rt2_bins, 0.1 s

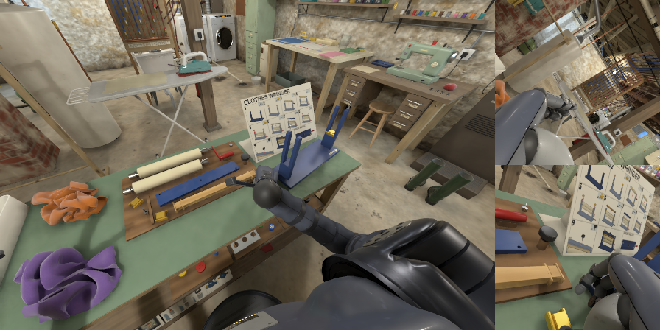R 463 -246 71, 29 -5 -96, 75 -61 26, 27, tips 15 18 124, 15 76 125, 7 43 74, -10 40 66, -22 39 59. L 414 341 290, 67 -72 17, -73 -68 -3, 96, tips 15 12 123, 21 -106 124, 4 -106 125, -13 -107 122, -28 -104 102. Base. Head -26 46. Camera 123 -35 583, 63 -30 -72, -43 -90 0

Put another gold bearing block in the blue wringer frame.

0 127 129 127 134 121 118 184 128 128 128 128 128 128 128 128 128 128 128 128 128 128 128 128 128 128 128 128 128 0 128 128 128 128 128 128 128 128 128 128 128 128 128 128 128 128 128 128 128 128
